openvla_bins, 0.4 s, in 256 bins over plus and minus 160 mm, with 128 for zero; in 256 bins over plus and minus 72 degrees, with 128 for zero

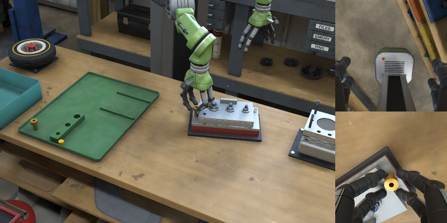R 101 -18 1523, -2 80 60, -79 -38 49, 16, tips 19 -16 146, 18 16 147, -18 16 146, -18 -16 146. L 372 -283 1819, -2 80 60, -84 31 -44, 126, tips 18 74 147, 18 -74 147, -18 -74 147, -18 74 147. Base. Camera 984, 2 -80 -60

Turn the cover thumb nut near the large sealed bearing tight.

128 128 128 129 56 75 34 128 128 128 128 128 128 128 128 128 128 128 128 128 128 128 128 128 128 255 128 128 128 128 128 128 128 128 128 128 128 128 128 128 128
